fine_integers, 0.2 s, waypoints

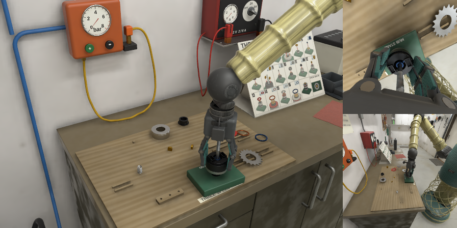R 593 -195 86, -1 0 -100, -92 -39 1, 60. Camera 251 450 654, 53 -68 -51, -78 -62 1
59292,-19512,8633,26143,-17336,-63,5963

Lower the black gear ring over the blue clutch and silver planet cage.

59264,-19473,8613,26148,-17338,-63,7163
